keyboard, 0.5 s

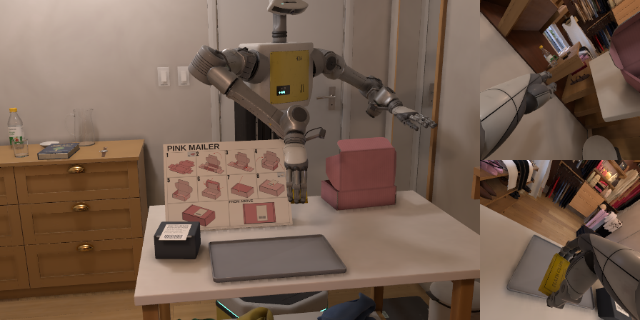R 169 472 1420, 0 100 0, -11 0 -99, 84, tips 10 0 134, 25 99 135, 7 100 136, -11 100 131. L 700 439 2025, 17 93 -33, -42 38 82, 40, tips 30 -104 101, 29 -155 104, 4 -165 111, -19 -156 105. Base. Camera 633, -1 25 97, 100 2 0

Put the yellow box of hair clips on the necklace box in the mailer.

R> d99 r41 w49 x15 thumb -1 0 0 L> x1
